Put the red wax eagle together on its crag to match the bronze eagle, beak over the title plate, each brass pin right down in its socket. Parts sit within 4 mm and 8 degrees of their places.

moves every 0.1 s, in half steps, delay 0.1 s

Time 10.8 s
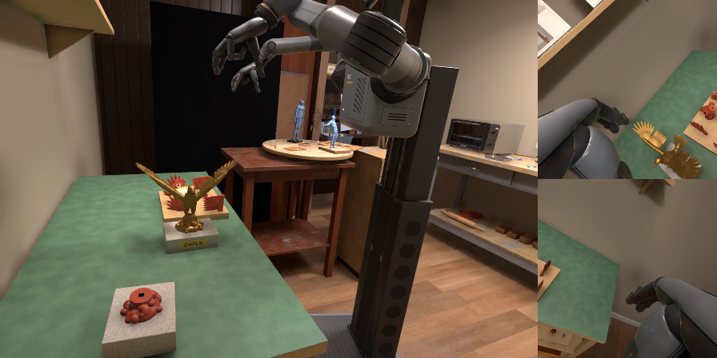C517 R470505634499600500401499488096t517487622i529606623m506607625r487540567e580446626 L479490469499600500599501512096t517513622i529394623m506393625r487460567e543479397

B551501530
B547501529
B538501524
B524501514
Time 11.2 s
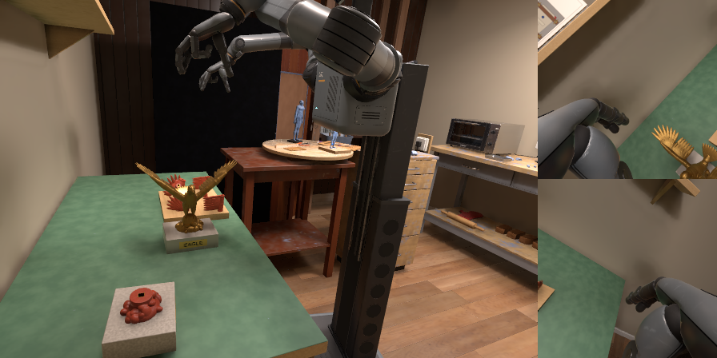C517 R434506617501600500402501479096t517487622i529606623m506607625r487540567e548446621 L458492454500600501598500520096t517513622i529394623m506393625r487460567e533479389

R516494505
hold
hold
hold
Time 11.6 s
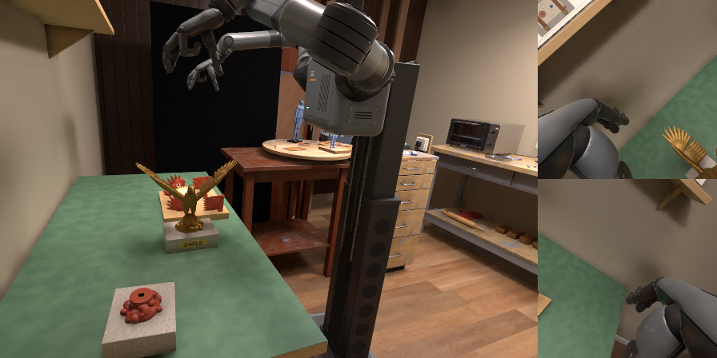C517 R427506612501600500403501476096t517487622i529606623m506607625r487540567e539446619 L456491449500600501597500523096t517513622i529394623m506393625r487460567e530479386

hold
hold
hold
hold
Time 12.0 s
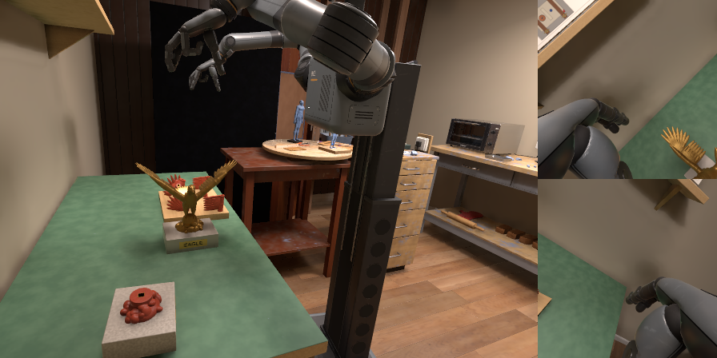C517 R427506613501600500403500476096t517487622i529606623m506607625r487540567e540446619 L456491450500600501597500523096t517513622i529394623m506393625r487460567e530479387

hold
hold
Rt500504501i500497501m500496500 L498510509t500496501i500503501m500504500
Rt500509502i499491501m500490500 L494524518503498500500t500491502i499509501m500509500
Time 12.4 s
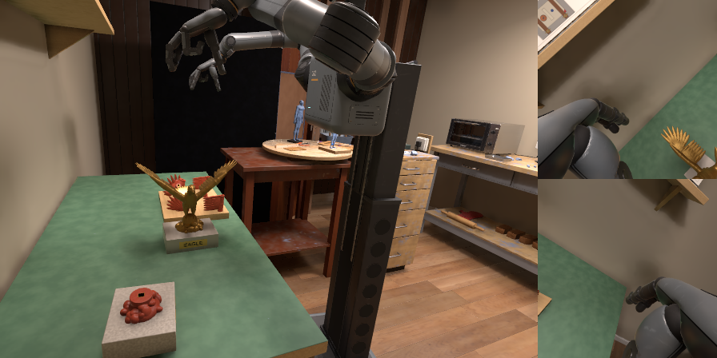C517 R428505613500600500403500476096t517487622i529606623m506607625r487540567e540446619 L456491450499600500597501523096t517513622i529394623m506393625r487460567e530479387

Rt500510501i499489501m500488500 L492538534504498501500t500490501i499511501m500512500
Rt500512501i499488500m500488500 L494550548504498501500t500488501i499512500m500512500
Rt500512500i499489500m500488500 L496562562505496504500t500488500i499511500m500512500
Rt500511500i499488500m500488500 L494570571506496505500t500489500i499511500m500512500
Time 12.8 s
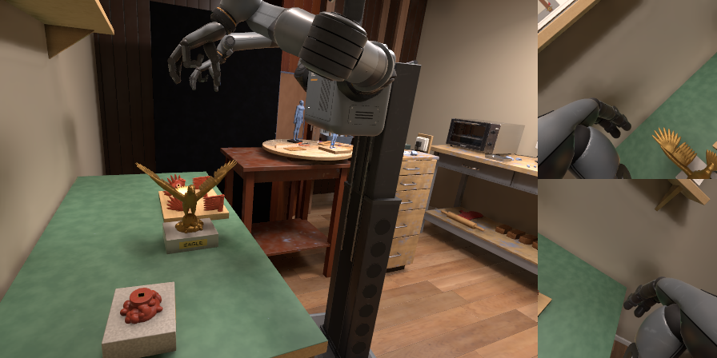C517 R427505613500600500403500476079t517499624i528594625m506594625r487540567e540446619 L455499457499600503597500524079t517501624i528406625m506406625r487460567e526483389

Rt500511500i499488500m500488500 L491574571508496503500t500489500i499511500m500512500
Rt500501500i500501500m500499500 L490574570509496502500t500488500i499511500m500512500
Rt500511499i500497499m500496499r500500499 L490576570508496503500t500489500i499511500m500511500
Rt499500500i500497500m500497500r500501500 L492576570508496503500t500491500i500505500m500505500
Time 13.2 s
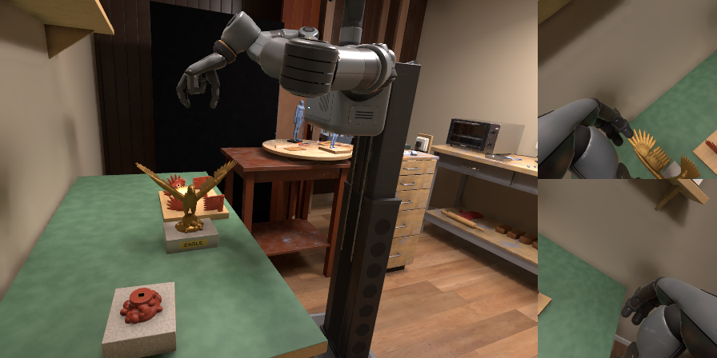C517 R428506613500600500403500476054t517511624i527581625m506582625r487540567e540446619 L453514473497600508596501527050t517487624i526421625m506421625r487460567e517491396

Rt500504500m500495500r500500501 L494574571508496503500t500498500i500504500m500503500e467534540
Rt500508499i500496500m500496500r500499500 L493574572508496503500t500498500
Rt502525495i499489498m500490497r500500497 L491572571508496503500t500494499i500505499m500505499r500500499
Rt500501500i500499500m500499500r500500499 L492574570508496503500t500498500i500501500m500501500r500500501
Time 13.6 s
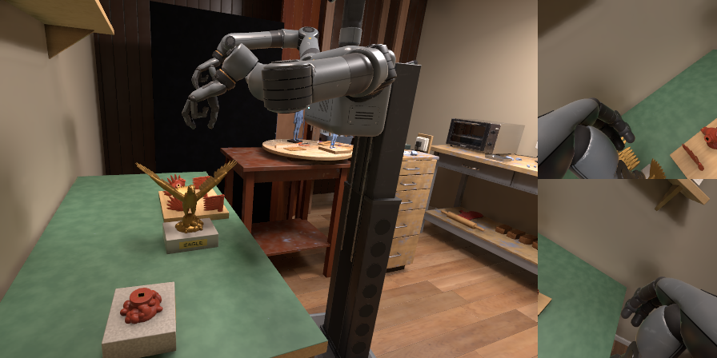C517 R428506613500600500403500476045t517516624i526578625m506578624r487540567e540446619 L451531489495599513595501530036t517480624i526428625m506427625r487460567e509500405

Rr500500501 L492576570508496503500i500499500r500500501
L491574568508496503500
L492574570508496503500e485536556
Rt500498500 L491574571508496503500r500500499e486532558
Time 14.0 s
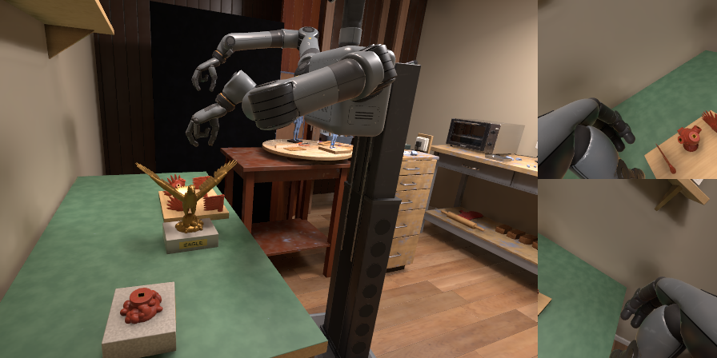C517 R428506613500600500403500476041t517519623i526577625m506576624r487540566e540446619 L449548505493598518594501533033t517478624i526428625m506428625r487460567e504510417

L491572571508496503500
L492574570508496503500
L491574568508496503500
L491574568508496503500e500530566
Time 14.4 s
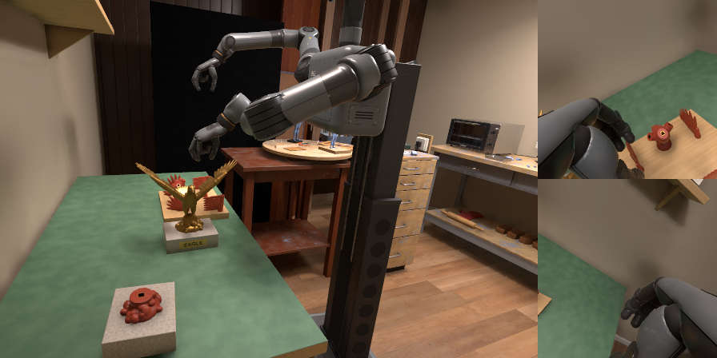C517 R428506613500600500403500476043t517517623i526577625m506576624r487540567e540446619 L447564521490597523593501536033t517478624i526428625m506428625r487460566e502517431

L492574570508496503500e504528571
L491572568508496503500e510528570
L492564560508496503500e512524564
L493550550508496503500
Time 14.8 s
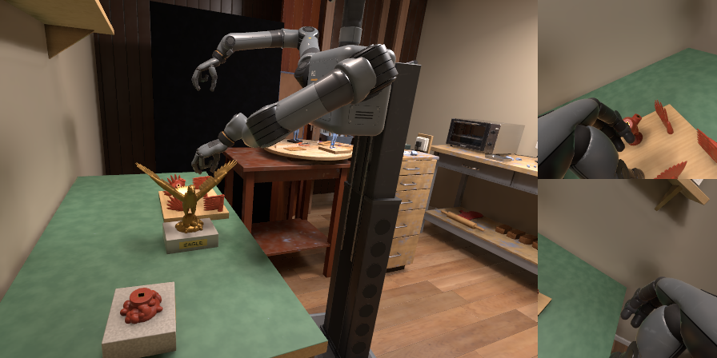C517 R428505613500600500403500476043t517517623i526577625m506576624r487540567e540446619 L445581537488595528592500539033t517478624i526428625m506428625r487460566e503524447

L495538534
L495524519e501498526
L497512508e496492512
Le499496502
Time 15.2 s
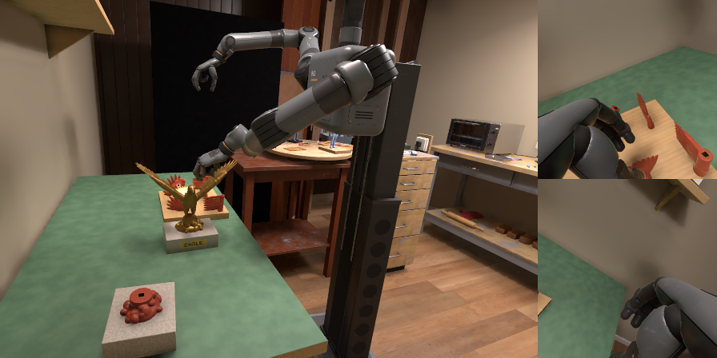C517 R428506613500600500403500476043t517517623i526577625m506576624r487540567e540446619 L444589545486594530591500541033t517478624i526428625m506428625r487460566e504526457

L501500498503500500500
hold
hold
L498508503t500497500i500503500m500503500e496494505
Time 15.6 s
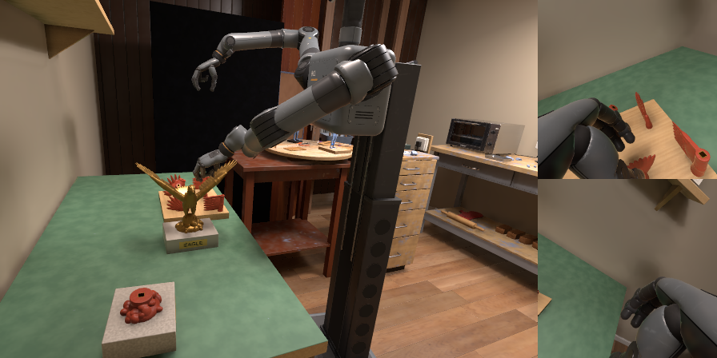C517 R428506613500600500403500476043t517517623i526577625m506576624r487540567e540446619 L444590546486594531591500540033t517478624i526428625m506428625r487460566e504526457

L496520505500502500500t500494500i500505500m500505500e494490511
L496532505i500505500m500505500e496492515
L498538503501502498500t500495500i500505500m500505500e502500514
L499532502t500496500i500505500m500505500
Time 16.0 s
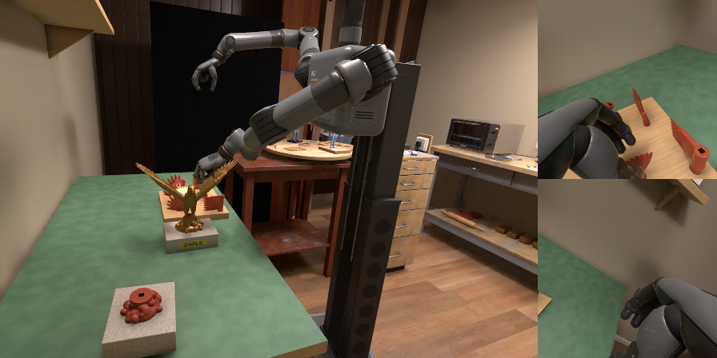C517 R428506613500600500403500476043t517517623i526577625m506576624r487540567e540446619 L444594547487594531592500540024t517473624i525432625m506433625r487460566e504525459

L500522500t500495500i500505500m500505500
Lt500495500i499505500m500505500
L500502500t500495500i499505500m500505500
L500500500t500495500i499506500m500505500
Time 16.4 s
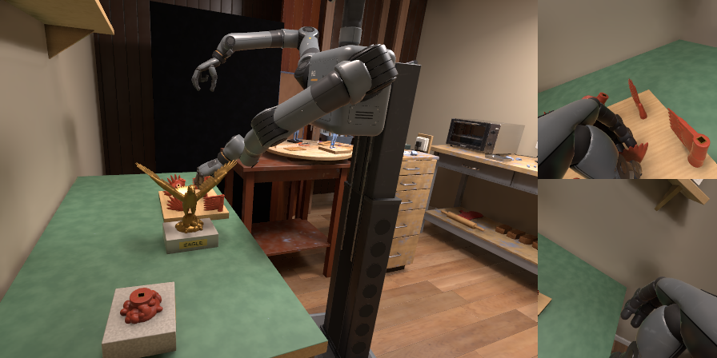C517 R428506613500600500403500476043t517517623i526577625m506576624r487540567e540446619 L444599547488594532592499539013t517468624i525438625m506439625r487460566e505526461

Lt500495500i499506500m500505500
Lt500495500i499506500m500505500
Lt500495500i500505500m500505500
Lt500495498i500503499m500502499
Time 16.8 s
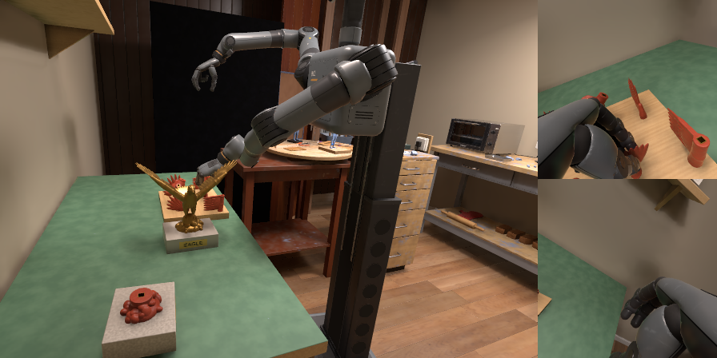C517 R428506613500600500403500476043t517517623i526577625m506576624r487540567e540446619 L443599547487594532592499539002t517463624i524445625m506444625r487460566e505526461

Lt501487495i500506497m500505497r500500498
Lt502480491i499509495m500508494r500500497
Lt503479491i499510495m500509494r500500497
Li499511496m500510495r500500497
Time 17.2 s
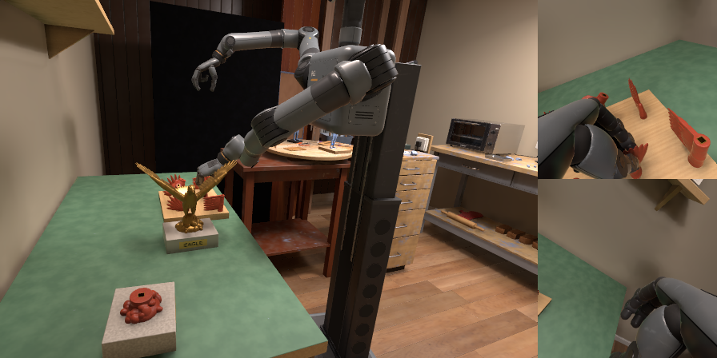C517 R428506613500600500403500476043t517517623i526577625m506576624r487540567e540446619 L443599547487594532592499539000t517461623i524446625m506445624r487460565e505526461

Li499512496r500500497
L500496500r500500497
L500486500t503481492r500500497
L500472500
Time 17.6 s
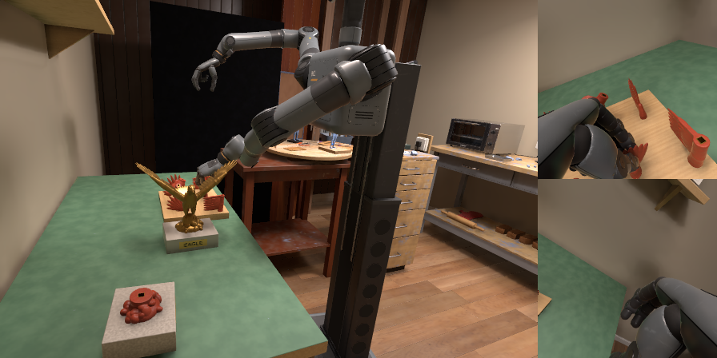C517 R428506613500600500403500476043t517517623i526577625m506576624r487540567e540446619 L443599547487594532592499539000t517460623i524446625m506445624r487460561e505526461

L500458500r500499498e486482489
L501446498e478468486
L507436490501496498500e478466473
L519432485504494495500r500499498e483476462
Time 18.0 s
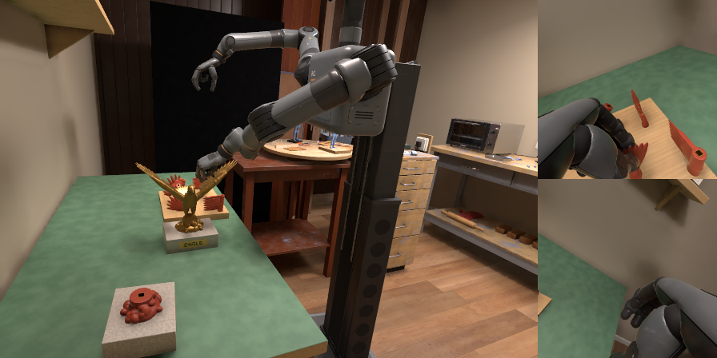C517 R428505613500600500403500476043t517517623i526577625m506576624r487540567e540446619 L443590547487594532592499539000t517460623i524446625m506446624r487459558e502522458

L536436472510490490500e492490448
L553444460515486486500e501500436
L566448452518482483500e510508427
L574448448520480480500e518516426
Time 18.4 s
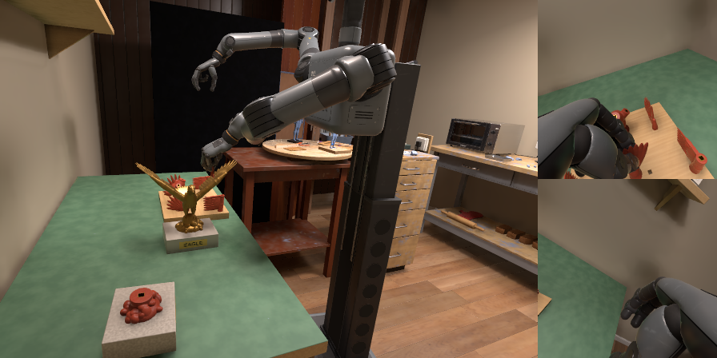C517 R427506613500600500403500476043t517517623i526577625m506576624r487540567e540446619 L451576541490592538589490546000t517460623i524446625m506446624r487458556e500519447

L576446447520480480500e524518428
L576446447520480480500e529516432
L577448448520480480500e533518437
L577450448519480482500e536520442
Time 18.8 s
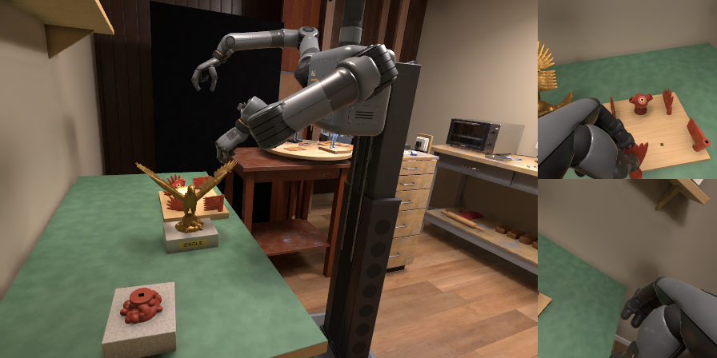C517 R428505613500600500403500476043t517517623i526577625m506576624r487540567e540446619 L468564530496586551578471555000t517460623i524446625m506446624r487458556e505522431

L568454454516482482500e536518449
L556460462515484484500
L541472473511488488500
L526484482506494492500
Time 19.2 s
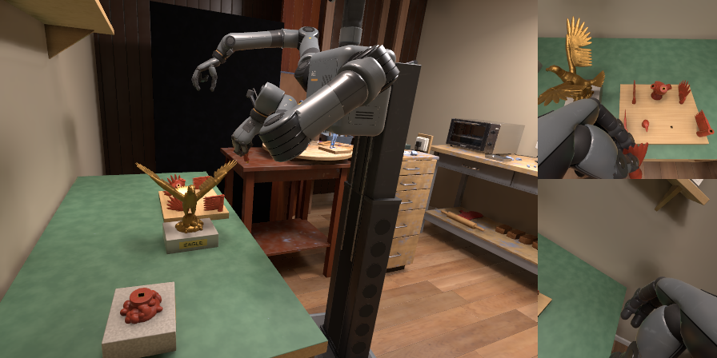C517 R428505613500600500403500476043t517517623i526577625m506576624r487540567e540446619 L482553521498578562565454560000t517460623i524446625m506446624r487458556e513526419

L512494491
hold
L500500500
hold
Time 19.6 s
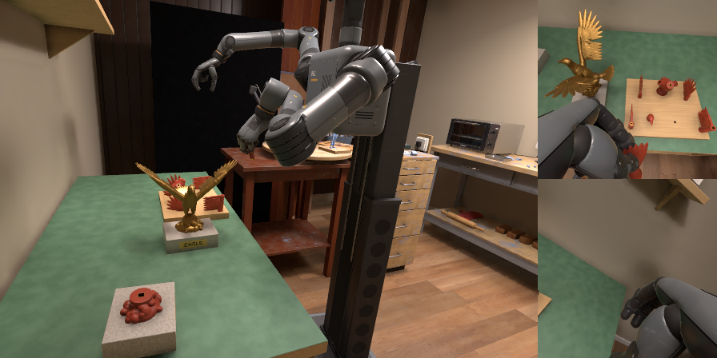C517 R428506613500600500403500476043t517517623i526577625m506576624r487540567e540446619 L486551518499576564562450560000t517460623i524446625m506446624r487458556e515527417

B500500499
B500500494
B500500485
B500500474
R502500504 B500500463
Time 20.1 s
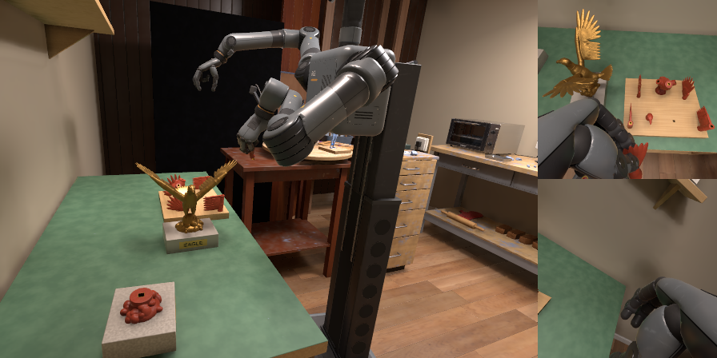C517 R429505615500600500402500478043t517517623i526577625m506576624r487540567e542446619 L486551520501576564563450559000t517460623i524446625m506446624r487458556e513527418

B500500454
B500500446
R503500502 L502500501 B500500439
L502500501 B501500433
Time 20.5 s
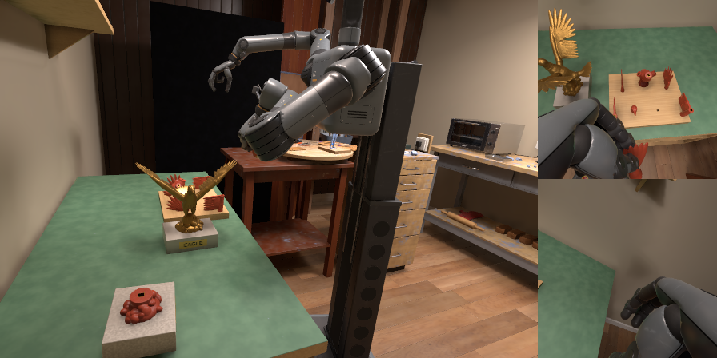C517 R445506634500600500400500491043t517517623i526577625m506576624r487540567e557446623 L488551531509576564571450550000t517460623i524446625m506446624r487458556e502527427

Li499513495m500509496r500499500 B501500428
B501500424
B501500421
R503498500 B501500420
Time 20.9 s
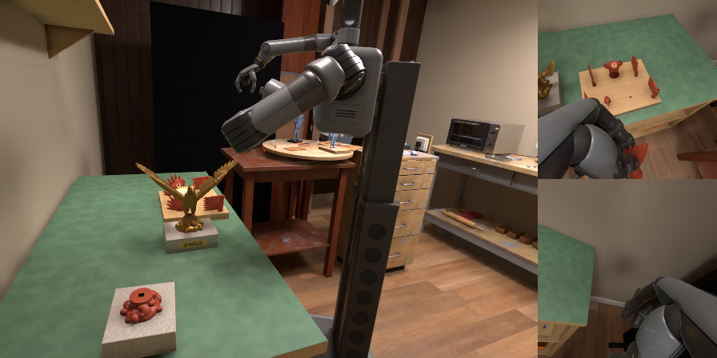C517 R475506659500600500401500513043t517517623i526577625m506576624r487540567e582446623 L495551549523576560580450534000t517460623i524446625m506446624r486457556e486527444

B500500421
B500500424
B501500428
B501500434
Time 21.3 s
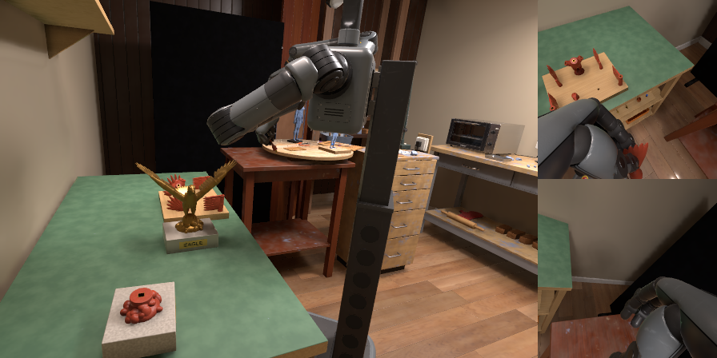C517 R514506678500600499407500536043t517517623i526577625m506576624r487540567e609446618 L507551567537577553585450514000t517460623i524446625m506446625r486457556e473527467

B501500439
B501500447
R498500499 B501501455
B501501465
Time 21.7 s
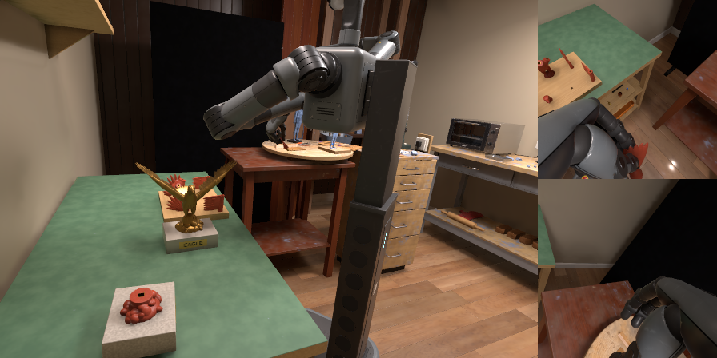C517 R547506686500600500415500553043t517517623i526577625m506576624r487540567e629446609 L519551578546577545586450497000t517460623i524446625m506446625r486457556e467527487

R497498498 B501501475
L497500498 B500501486
R494500498
hold
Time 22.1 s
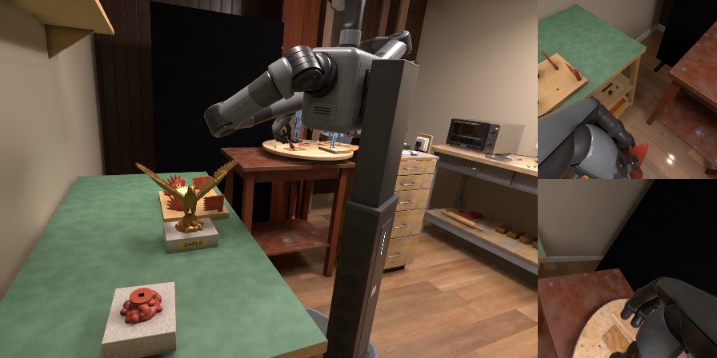C517 R561505687500600500420500560043t517517623i526577625m506576624r487540567e637446604 L525551582549577541586450490000t517460623i524446625m506446625r486457556e465527496

hold
hold
hold
hold
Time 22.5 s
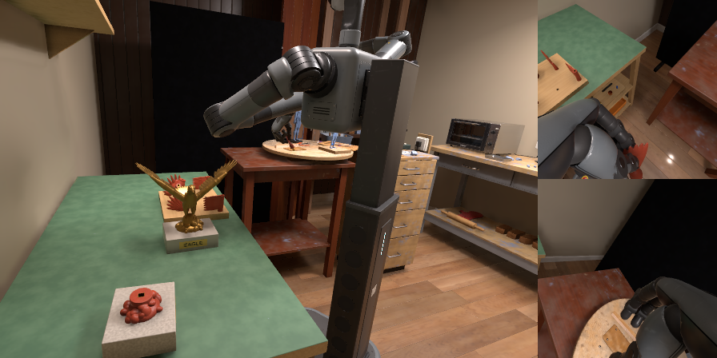C517 R561505687500600500420500560043t517517623i526577625m506576624r487540567e637446604 L525551582549576541586450490000t517460623i524446625m506446625r486457556e465527495

hold
R495500496500496500500 L485502496 B500500500
R489502492500492500500 L468506493500498497500
R482504484503488500500 L447508490499496494500
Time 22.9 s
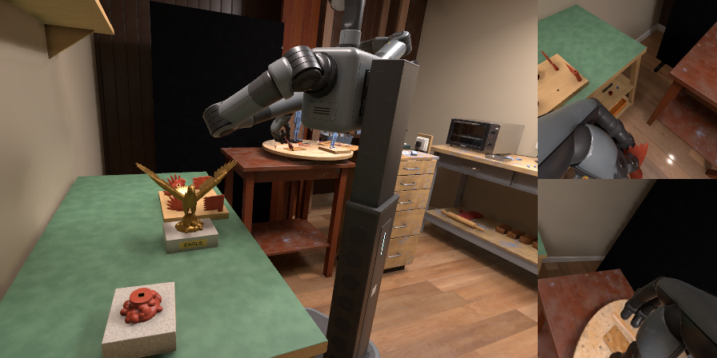C517 R560506687500600500419500558043t517517623i526577625m506576624r487540567e636446605 L523551582549576541586450490000t517460623i524446625m506446625r486457556e465527494

R476504479503486500500 L430510487500494493500
R471504475503480500500 L412514481500494493500t504481493i499513494
R465506471503476500500 L401516478500492493500e484476415
R461508468504474501500 L399518474500492493500e487472415
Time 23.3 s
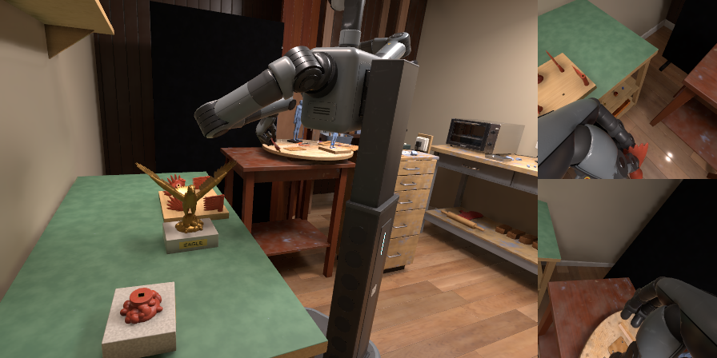C517 R554507682500600502412499547043t517517623i526577625m506576624r487540567e637447606 L506554579552574543583445494000t517461623i524446625m506446624r486457556e461526480

R461510468503472502500 L401518468500492493500e494472415
R461510468502472501500 L402520461499492492500e500470417
R460508467503472500500 L404520455500490490500e503466420
R460508467503472500500 L409518448500490490500
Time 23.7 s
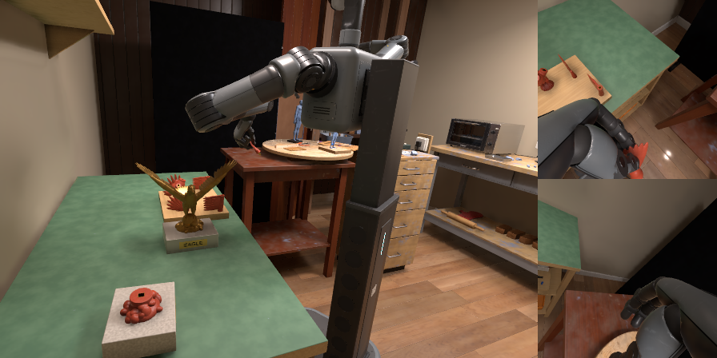C517 R546509675499600504404498527043t517517623i526577625m506576624r487540567e636450609 L484558571554570547580440499000t517461623i524446625m506446624r486457556e460519462

R460508467504470501500 L410518444499492492500
R460508467504470501500 L411520445499492492500
R460508467503472500500 L412520443500490490500
R459508469502472501500 L412518443500490490500
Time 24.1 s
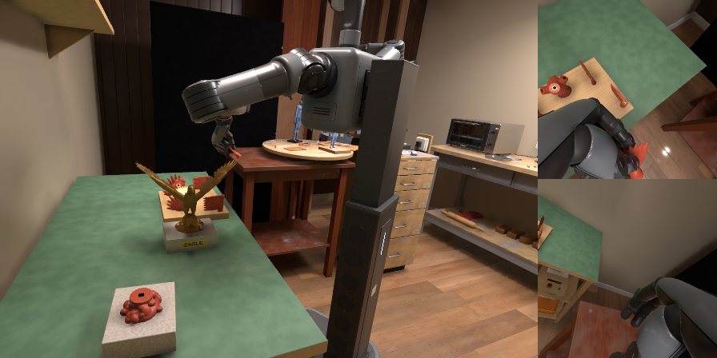C517 R537511668498600507400497505043t517517623i526577625m506576624r487540567e634453613 L464562559555566550575434505000t517461623i524446625m506446624r486457556e462511446

R460508470503472502500 L411518445499492492500
R460508470504472501500 L411520445499492492500
R460510467503472500500 L411520442499492492500
R460510467503472500500 L411520442499492492500e502482491
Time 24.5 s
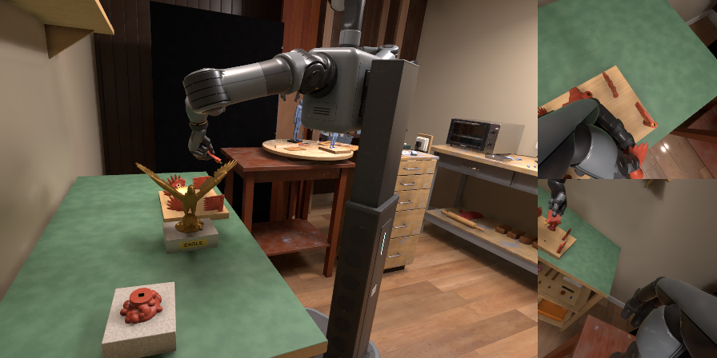C517 R527512661495599509401497483043t517517623i526577625m506576624r487540567e631458619 L444567547557563554569429510000t517461623i524446625m506446624r486457556e464505438

R460508467504472501500 L411520445500490490500e498488499
R460508467504472501500 L411518445500490490500
R459508469503472500500 L412518443499492492500
R460508470503472500500 L412520443499492492500
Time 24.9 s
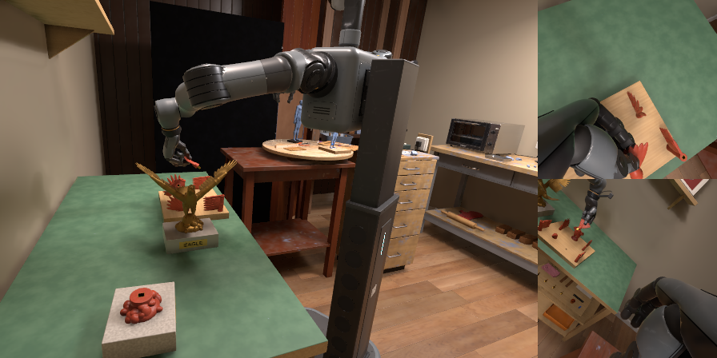C517 R518514653493599511407498462043t517517623i526577625m506576624r487540567e626462625 L424571535557558558563424514000t517461623i524446625m506446624r486457556e465502437

R461510468503472502500 L411520445499490492500
R460510467503472502500 L414518447499490492500
R461508468503472500500 L417520447499492492500
R463508469503474500500 L426532452500494493500
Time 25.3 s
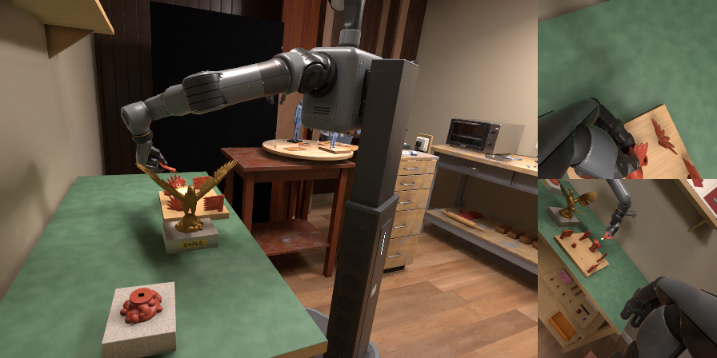C517 R509516646490599512418498443043t517517623i526577625m506576624r487540567e619469631 L405575523557554561556419519000t517461623i524446625m506447624r486457556e463506442

R463508472503476500500 L441548462499494494500
R470506477503480500500 L467562477498494496500
R477504480502484501500 L490566490
R487504488502488501500 L502554497
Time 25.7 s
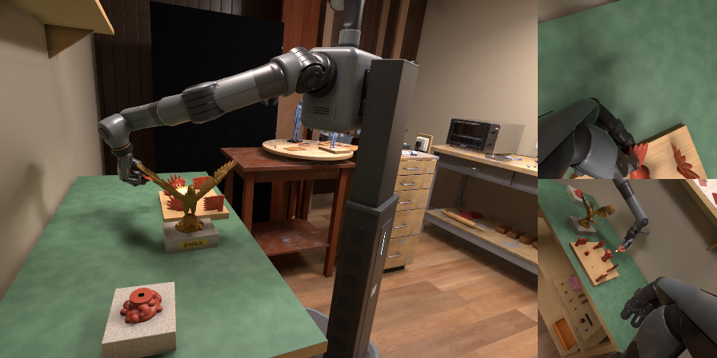C517 R502518640488599512429500430043t517517623i526577625m506576624r487540567e610474635 L394586516558551563551417520000t517461623i524446625m506447624r486457556e459512453

R493502492502492501500 L504534501
R496500495 L504516501
hold
hold
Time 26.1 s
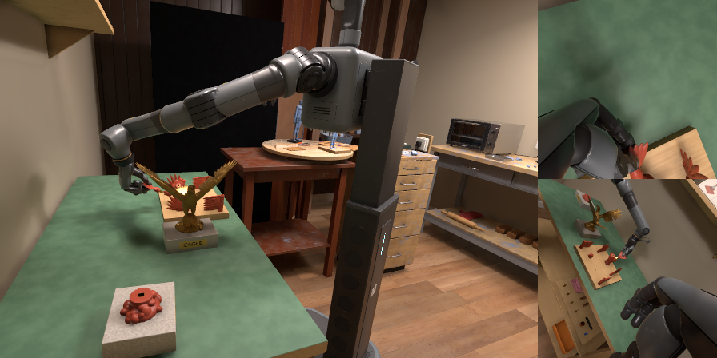C517 R500518639487598512433500426043t517517623i526577625m506576624r487540567e607476636 L395593516557552563552417521000t517461623i524446625m506447624r486457556e460516457

L500500500
hold
L500500503503502500500
L504502505504504501500
L505504506504506501500
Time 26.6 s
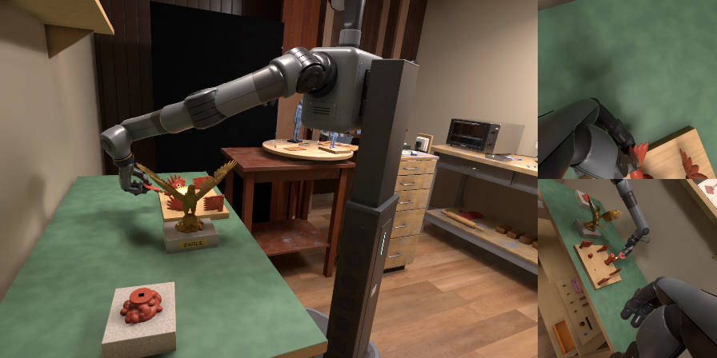C517 R500518639487598512433500426043t517517623i526577625m506576624r487540567e607476636 L395593516558551563552417519000t517461623i524446625m506447624r486457556e460516457

L508504506506506499500t502481492
L508504506
L509506504
L509504504
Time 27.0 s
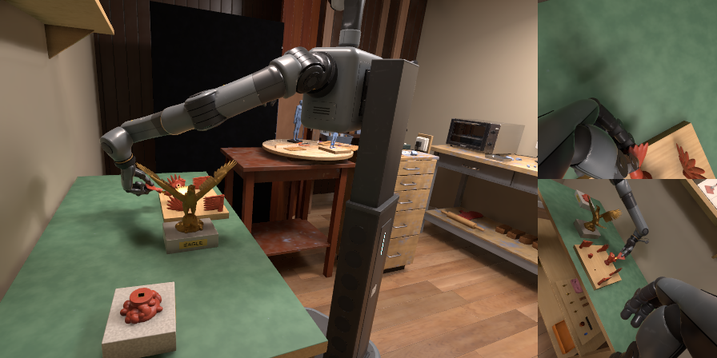C517 R500518639487598512432500426043t517517623i526577625m506576624r487540567e607476636 L396594518560549563553416515000t517461623i524446625m506446624r486457556e460517458

L509504502
L508504503
L508504503
L508506503
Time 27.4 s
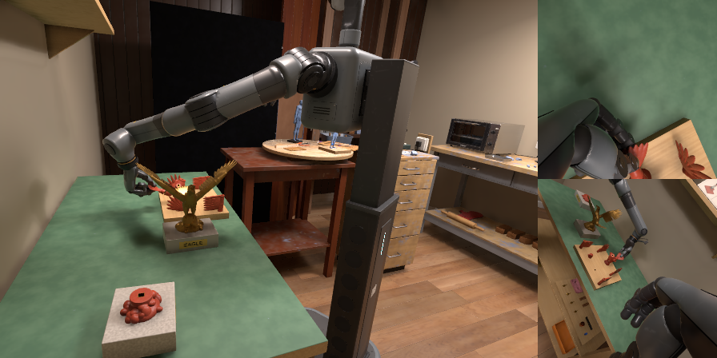C517 R500518639487598512432500426043t517517623i526577625m506576624r487540567e607476636 L398595519560549563553416515000t517461623i524446625m506446624r486457556e461518456

L506506502
L506502502
hold
hold
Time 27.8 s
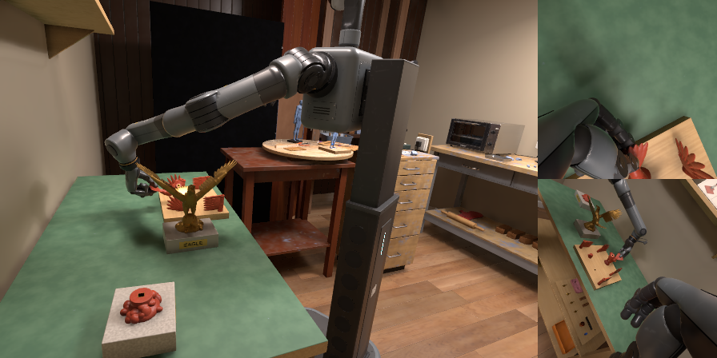C517 R500518639487598512432500426043t517517623i526577625m506576624r487540567e607476636 L399595519560549563553416516000t517461623i524446625m506447624r486457556e461518455

L502502501
Lt502485495i499510496m500506497
Lt501494499i500504499m500502499
Lt500501500i500499500m500499500
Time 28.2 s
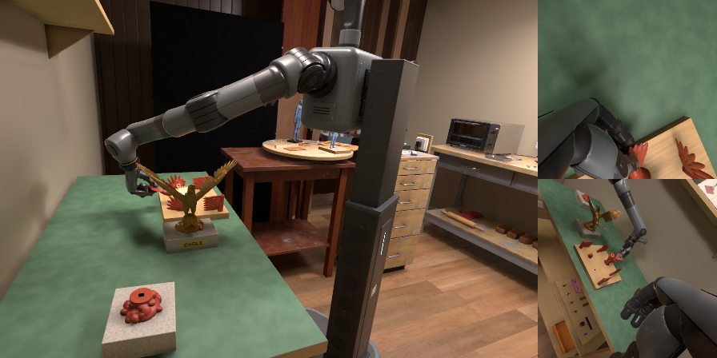C517 R500518639487598512433500426043t517517623i526577625m506576624r487540567e607476636 L399596519560549563553416516000t517461624i524446625m506447624r486457556e461518455

Li500499500
Lt500502500i500498500m500498500
Lt500502500i500498500m500497500
Lt500505500i501494500m500494500r500500501
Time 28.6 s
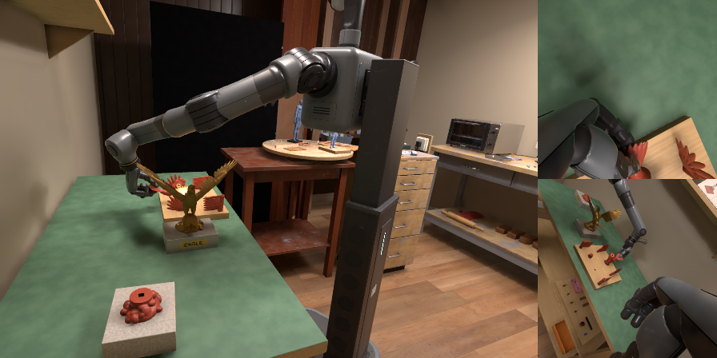C517 R500518639487598512432500426043t517517623i526577625m506576624r487540567e607476636 L400596519560549563553416515003t517464624i524444625m506445625r486457556e461518455

Lr500501505
Lt500503500r500503507
Lr500502507
Lr500501505
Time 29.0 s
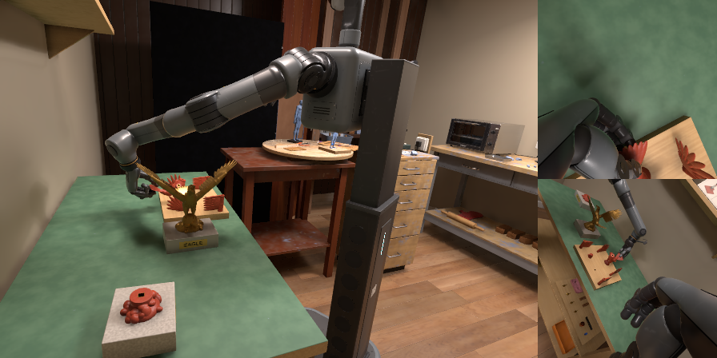C517 R500518639487598512432500426043t517517623i526577625m506576624r487540567e607476636 L400596519560549563553416515013t517468624i525438625m506439625r487459562e461518455

Lr500500503
Lr500500502
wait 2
R498500499 L492492491t500504500i500496500m500495500
R498500496 L482484481t500510500i501491500m500490500
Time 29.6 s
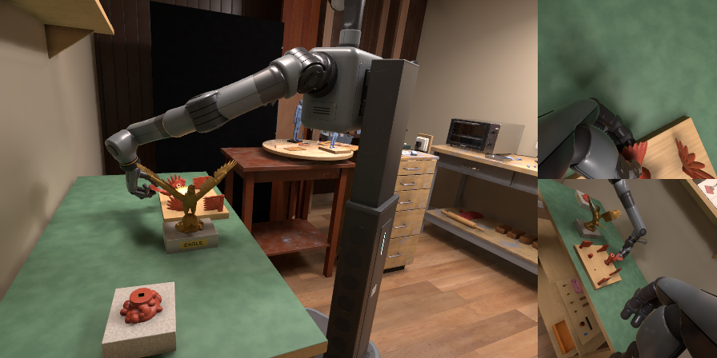C517 R500518639487598512432500426043t517517623i526577625m506576624r487540567e607476636 L399596519560549563553416515013t517468624i525438625m506439625r487460566e461518455

R498500496 L470476470t500515500i501486500m500485500
R498500496 L468470463t500517500i502483500m500483500
R496500495 L473464469498500503500t500518500i502483500m500483500e490474493
R495500494 L483464479494500508500t500515500i501485500m500485500
